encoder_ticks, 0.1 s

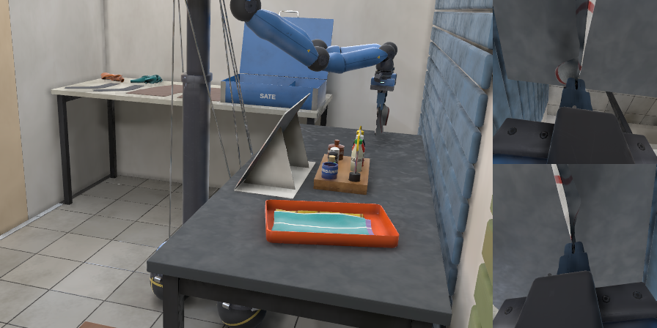R joints -22 52 48 0 -100 -51, 663 22 171, 0 0 -100, 96 -29 0, 2. L joints -1 54 45 0 -99 -105, 715 202 172, 0 0 -100, -96 28 0, 2. Torso joints 701. Base. Camera 141 -2203 568, -2 96 -29, 100 3 4
1796,2644,2596,2048,907,1467,2,2033,2666,2555,2047,920,850,2,701,0,0,2048

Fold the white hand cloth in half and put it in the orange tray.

1796,2645,2594,2048,907,1467,2,2034,2667,2553,2047,921,850,0,701,0,0,2048
